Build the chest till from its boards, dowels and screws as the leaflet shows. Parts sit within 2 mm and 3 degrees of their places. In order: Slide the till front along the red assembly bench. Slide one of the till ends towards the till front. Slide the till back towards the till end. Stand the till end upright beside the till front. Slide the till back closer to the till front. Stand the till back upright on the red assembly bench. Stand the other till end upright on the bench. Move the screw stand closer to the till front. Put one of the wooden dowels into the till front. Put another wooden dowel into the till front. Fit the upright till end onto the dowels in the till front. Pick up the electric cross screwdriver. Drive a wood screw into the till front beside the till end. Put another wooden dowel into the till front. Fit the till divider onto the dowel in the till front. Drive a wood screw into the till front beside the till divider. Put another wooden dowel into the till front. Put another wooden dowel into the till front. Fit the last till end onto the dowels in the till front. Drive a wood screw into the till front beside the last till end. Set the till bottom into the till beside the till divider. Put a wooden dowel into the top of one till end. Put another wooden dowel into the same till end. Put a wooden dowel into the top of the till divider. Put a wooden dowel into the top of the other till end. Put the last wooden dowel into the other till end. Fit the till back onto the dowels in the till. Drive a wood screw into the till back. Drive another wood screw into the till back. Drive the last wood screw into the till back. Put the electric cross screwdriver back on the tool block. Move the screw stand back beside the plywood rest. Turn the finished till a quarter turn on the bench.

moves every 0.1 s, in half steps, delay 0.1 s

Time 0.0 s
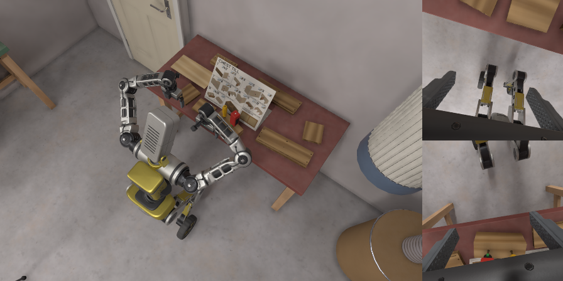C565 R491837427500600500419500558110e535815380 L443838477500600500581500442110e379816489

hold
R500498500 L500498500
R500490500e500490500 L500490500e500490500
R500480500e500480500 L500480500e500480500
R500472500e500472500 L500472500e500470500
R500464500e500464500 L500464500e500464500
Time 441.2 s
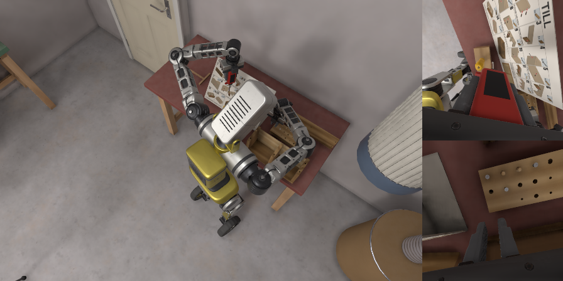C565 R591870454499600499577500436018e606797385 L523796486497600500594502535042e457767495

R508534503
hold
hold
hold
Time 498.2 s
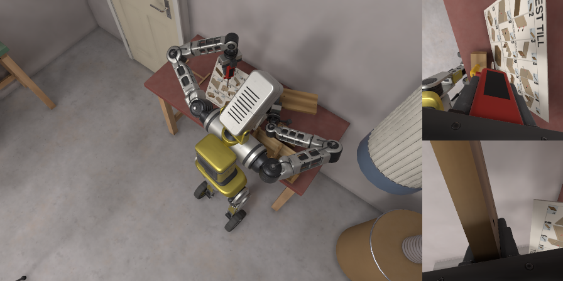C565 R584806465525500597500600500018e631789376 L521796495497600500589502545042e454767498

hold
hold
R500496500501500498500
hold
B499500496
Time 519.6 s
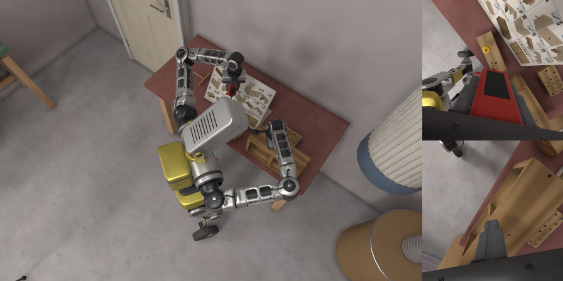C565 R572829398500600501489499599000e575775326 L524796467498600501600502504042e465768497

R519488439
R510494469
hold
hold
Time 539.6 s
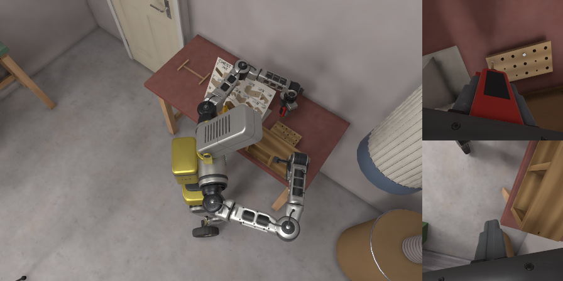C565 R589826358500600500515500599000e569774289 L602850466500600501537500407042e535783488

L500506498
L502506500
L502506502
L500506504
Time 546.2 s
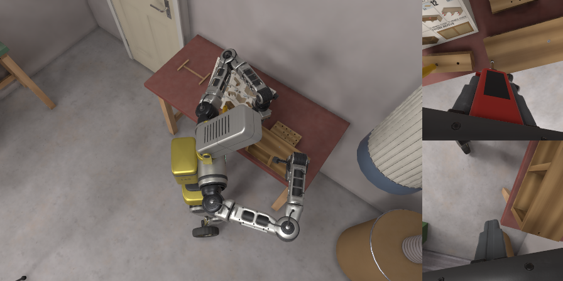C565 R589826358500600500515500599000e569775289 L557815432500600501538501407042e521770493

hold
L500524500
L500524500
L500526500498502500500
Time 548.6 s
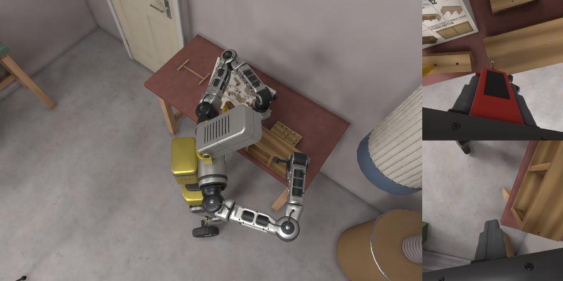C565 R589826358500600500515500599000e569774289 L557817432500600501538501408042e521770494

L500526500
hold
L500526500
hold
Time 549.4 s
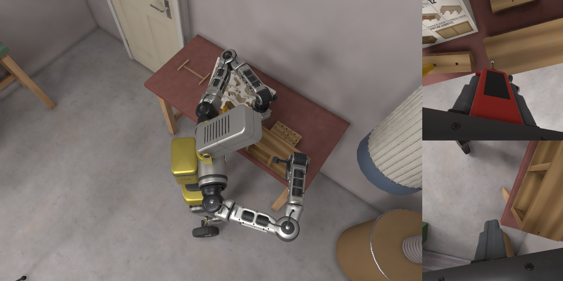C565 R589826358500600500515500599000e569774289 L557818432500600501539501408042e521771494

hold
L500526500
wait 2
L500528500
hold
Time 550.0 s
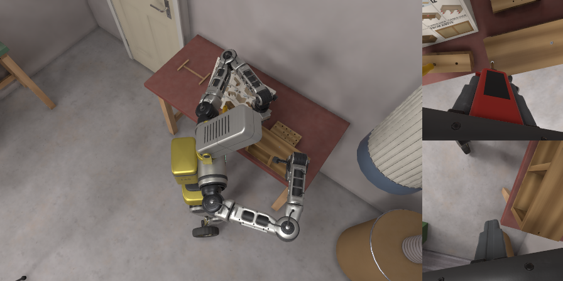C565 R589826358500600500515500599000e569774289 L557818432500600501540501408042e521771494

hold
L500522502
L500512502
L500494502
L500474504
L512452514500498500500
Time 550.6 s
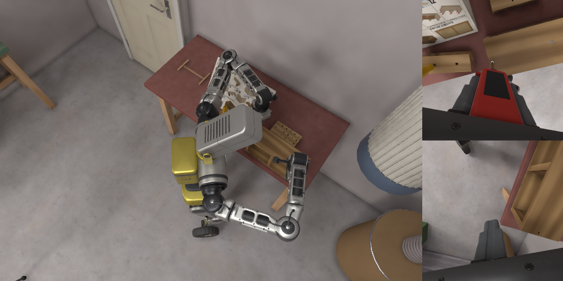C565 R589826358500600500515500599000e569775289 L557817432500600500537500407042e520771494

L532446525500488500500
L567464539498474502500
L597484550500462500500
L617498544502464500500e544488475
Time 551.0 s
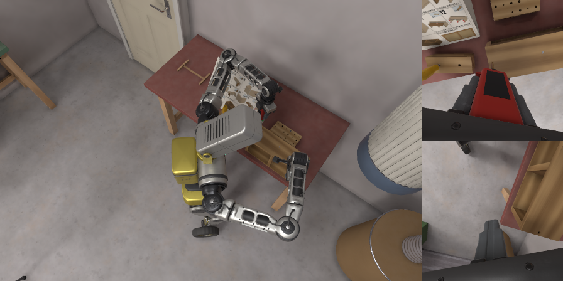C565 R589826358500600500515500599000e569774289 L568808439499600499550500413042e523769492

L627508532502470500500e557486465
L620530522500478498500e561498463
L608556516500482498500e557514465
L592582512502484498500e551524467
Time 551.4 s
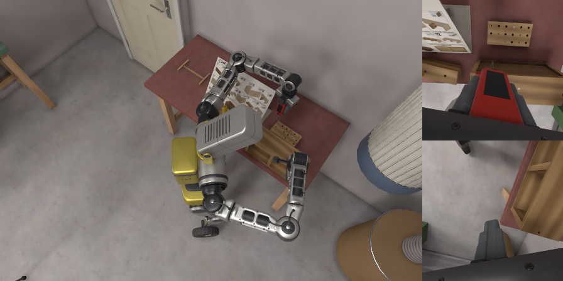C565 R589826358500600500515500599000e569774289 L594812446498600499567500426042e536769484

L582600508502488498500e549534467
L576606509500488498500e549542465
L570602507500488498500e547544461
L554580505500492498500e537538465
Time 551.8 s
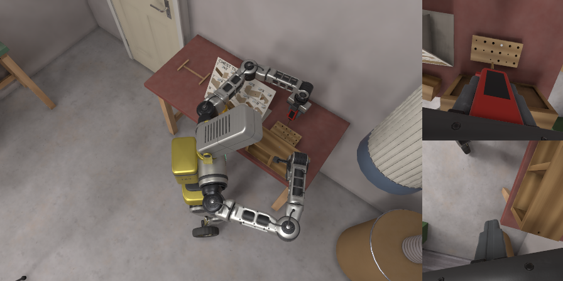C565 R589826358500600500515500599000e569774289 L610831448498600499574501432042e545775478

L538552503500496498500e527524471
L520526502e516514484
L508510500502498498500
hold
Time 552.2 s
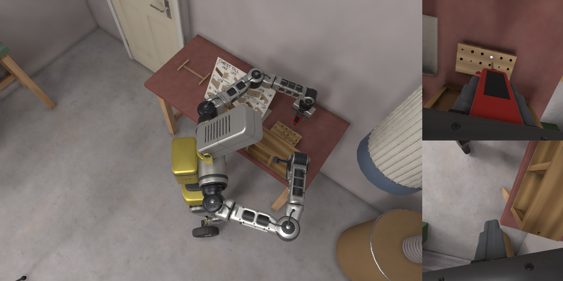C565 R589826358500600500515500599000e569774289 L619844449499600499576500435042e551781472

L500498498500500500500
hold
hold
L498506506500498500500
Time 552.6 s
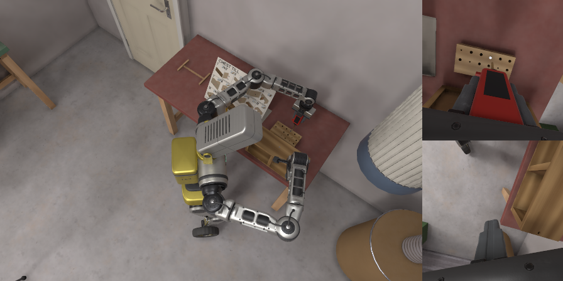C565 R589826358500600500515500599000e569774289 L620844449499600500577500436042e552781472

L496512510500496500500
L496518510500496500500
L498520506
L500518504
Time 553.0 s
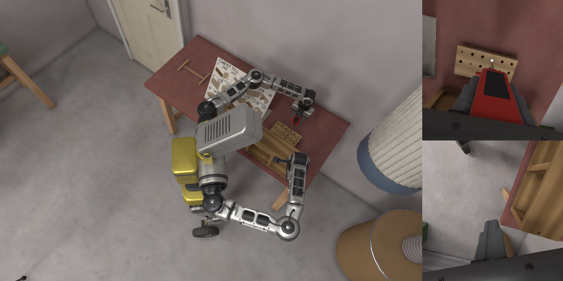C565 R589826359500600500515500599000e569774289 L619848451499600500578500438042e551782473

L500512502
L500510500
L498510500
L498512502
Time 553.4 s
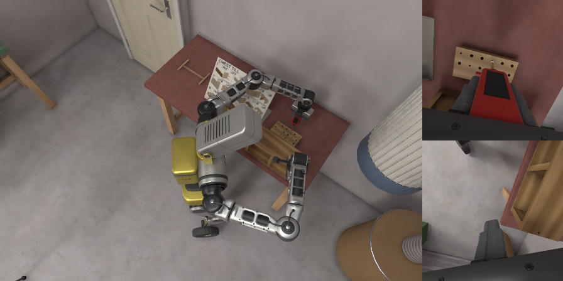C565 R589826358500600500515500599000e569774289 L619850451500600500578500438042e551784473

L498512504
hold
L496508500
L498508498
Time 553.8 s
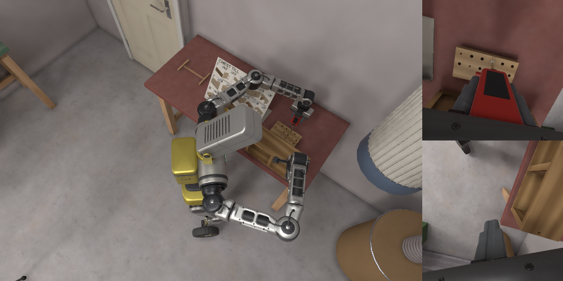C565 R589826358500600500515500599000e569775289 L619850452500600499578500438042e551784473

L500508496
L502508498
L502508502
L500508502
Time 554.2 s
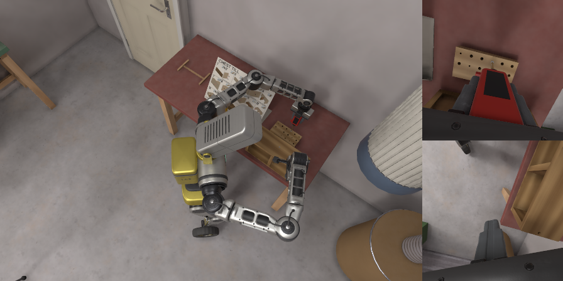C565 R589826358500600500515500599000e569775289 L620850451500600500578500438042e551784472

L498508502
L496508500
L496506500
L498498500
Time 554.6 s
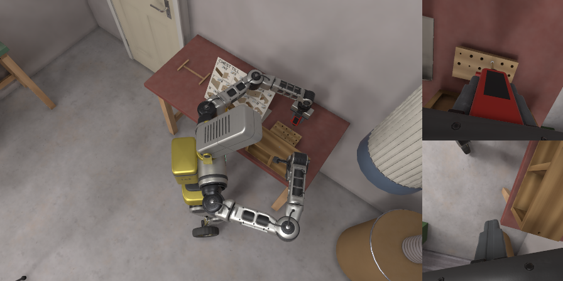C565 R589826358500600500515500599000e569775289 L619850451500600499578500438042e551784473

L500488500
L500474500
L500464500
L498464500
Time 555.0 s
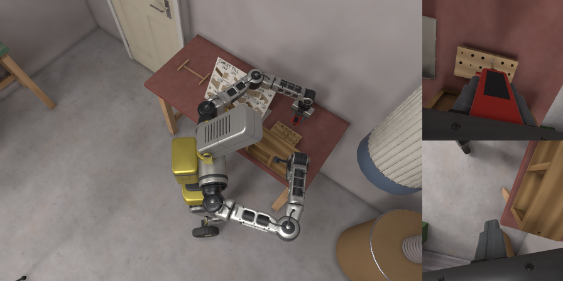C565 R589826358500600500515500599000e569775289 L619847452499600500578500438042e551783473

L500470498
L500478498
L500488498
L500494500
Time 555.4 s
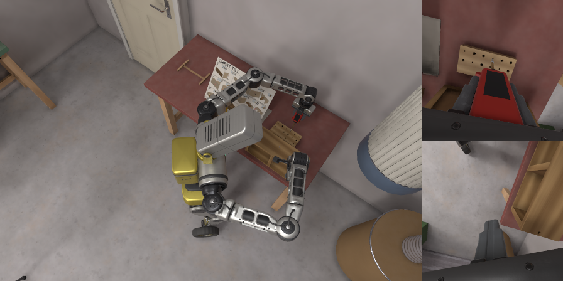C565 R589826358500600500515500599000e569774289 L619841451499600500578500438042e551781473

L500496500
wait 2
R488488488 L500480492e502484496
R472474475 L500456482
R449456455 L497426464
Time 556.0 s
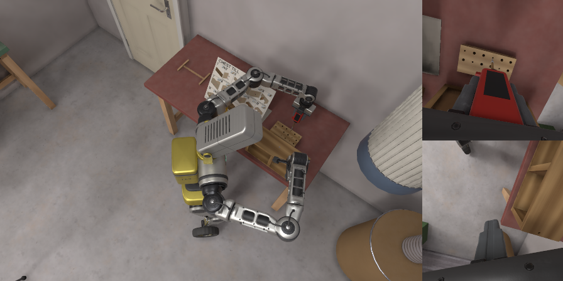C565 R588825358500600500515500599000e569774288 L619840451499600500578500438042e551779473

R431444439 L495402454502498500500
R429440437 L495388448
R437446443 L497384446e509444464
R459466463 L499388446e511444456
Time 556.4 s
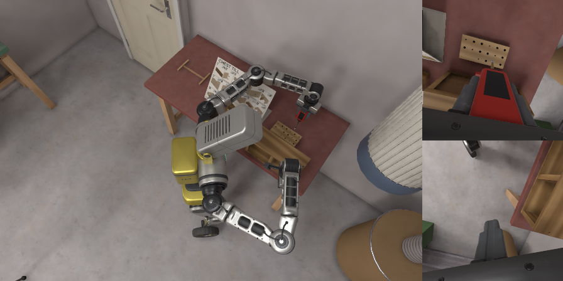C565 R575814346501600500515500599000e561770276 L619820441500600500579501438042e552771469

R480484480 L501394442e513450448
R494494492 L503422424e517462440
R498498498 L502452406e521474434
L502478390e523486428
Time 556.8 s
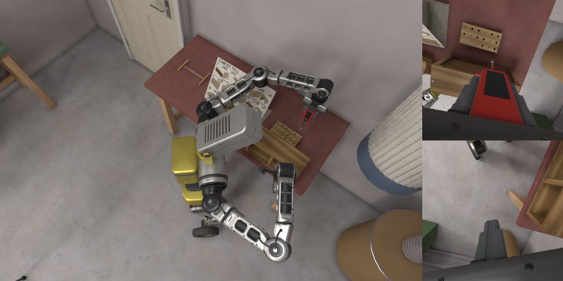C565 R569809341500600500515500599000e557768271 L619797425499600500579501438042e556759454

L502492380e523492420
L500500376e520498414
L498506378e516502412
L500524392e513512420
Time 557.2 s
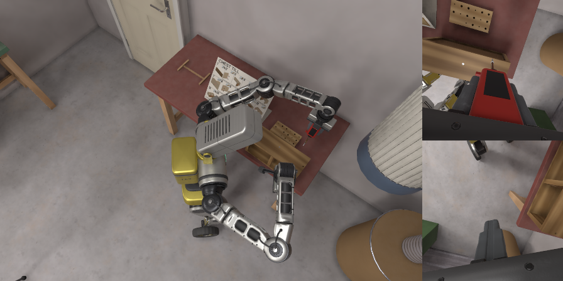C565 R569809341500600500515500599000e557768271 L619795401499600501579501438042e560758439

L502540412e511520434
L501540444
L501530472
L500516490
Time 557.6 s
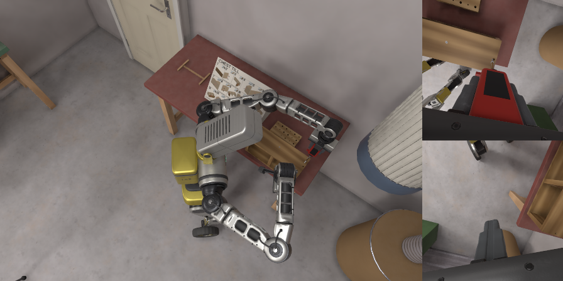C565 R569809340500600500515500599000e557768271 L619803382499600501579501438042e563761425

L500506496
hold
hold
L498498502
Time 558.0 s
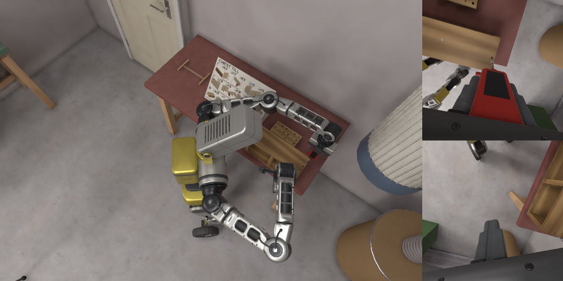C565 R569809341500600500515500599000e557768271 L619805380499600500579501439042e563763424

hold
hold
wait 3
R498498500
hold
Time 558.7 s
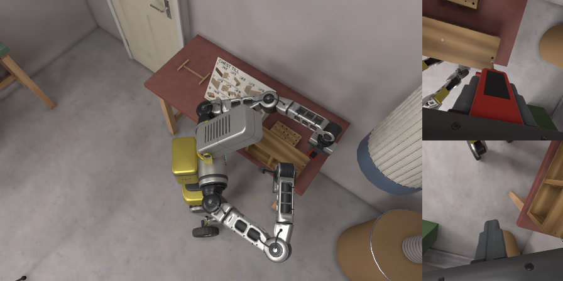C565 R569809340500600500515500599000e557768271 L619805381499600500579501438042e563763425

hold
hold
L500502500
L500506500
L500512502
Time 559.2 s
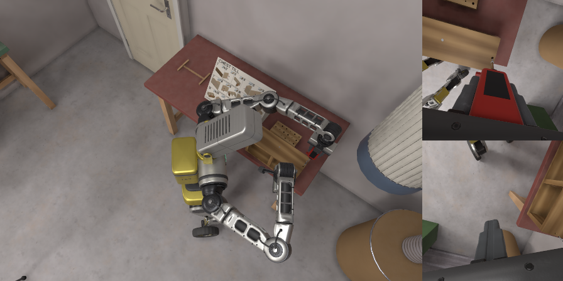C565 R569809340500600500515500599000e557768271 L619806380499600500579501438042e563763425

L500516502
L498516502
L498514502
L498508500
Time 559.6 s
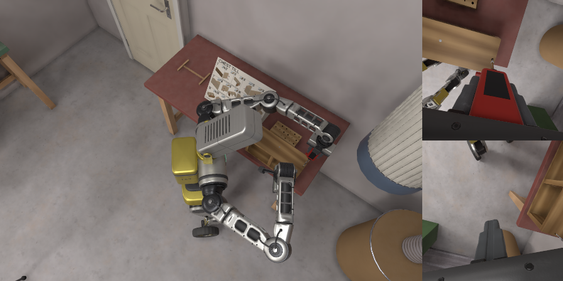C565 R569809341500600500515500599000e557768271 L619809381499600501579501438042e564764426

L500506500
L500502500500502500500
hold
hold
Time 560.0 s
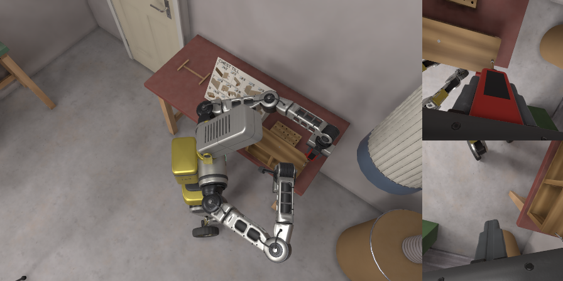C565 R569809340500600500515500599000e557768271 L619811381499600501578501438042e564765427

L500500500
L500506500
L500510500
L498512500
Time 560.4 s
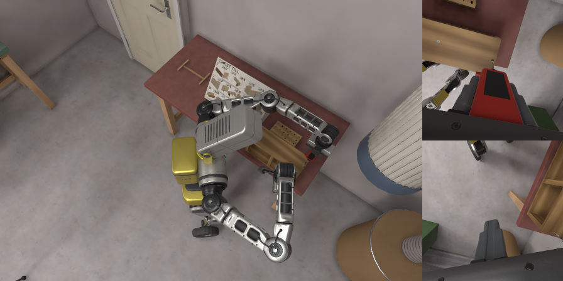C565 R569809340500600500515500599000e557768271 L619812381499600500578501438042e564766427

L498512500
L500512500
L500512500
L500518500
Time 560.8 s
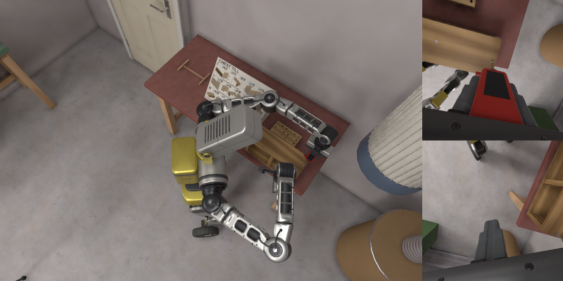C565 R569809340500600500515500599000e557768271 L619814381500600500578500438042e565767428

L500524500
L500528500
L502532502
L502532502
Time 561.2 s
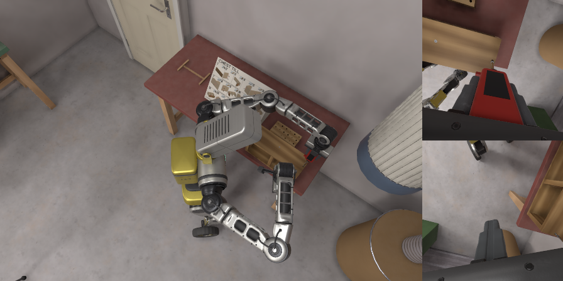C565 R569809340500600500515500599000e557768271 L619814381501600500579499438042e565767428

L502534500
L502534500
hold
L502534502
